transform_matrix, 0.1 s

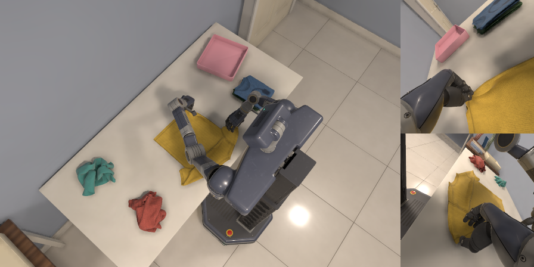R 284 -216 45, 1 5 -100, 17 98 5, 34, tips 13 21 123, 23 71 127, 3 70 127, -13 70 122, -28 72 109. L 573 -129 41, 0 0 -100, -18 98 0, 0, tips 13 -44 125, 22 -51 126, 1 -51 126, -12 -47 122, -28 -49 110. Base. Camera -60 551 1747, 25 -32 -91, -75 -66 2
right matrix: -0.986 0.167 0.006 0.284 0.168 0.985 0.049 -0.216 0.002 0.049 -0.999 0.045; gripper: 0.034; thumb: 0.013 0.021 0.123; index: 0.023 0.071 0.127; middle: 0.003 0.070 0.127; ring: -0.013 0.070 0.122; little: -0.028 0.072 0.109
left matrix: -0.984 -0.178 0.002 0.573 -0.178 0.984 -0.001 -0.129 -0.002 -0.002 -1.000 0.041; gripper: 0.000; thumb: 0.013 -0.044 0.125; index: 0.022 -0.051 0.126; middle: 0.001 -0.051 0.126; ring: -0.012 -0.047 0.122; little: -0.028 -0.049 0.110
base: 0.000 0.000 0.000

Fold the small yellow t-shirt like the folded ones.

right matrix: -0.986 0.167 0.007 0.284 0.167 0.985 0.048 -0.217 0.001 0.048 -0.999 0.030; thumb: 0.014 0.023 0.124; index: 0.022 0.072 0.126; middle: 0.003 0.071 0.127; ring: -0.012 0.070 0.122; little: -0.027 0.072 0.109
left matrix: -0.984 -0.178 0.002 0.573 -0.178 0.984 -0.002 -0.129 -0.002 -0.002 -1.000 0.041; thumb: 0.020 -0.080 0.105; index: 0.018 -0.029 0.115; middle: 0.004 -0.039 0.120
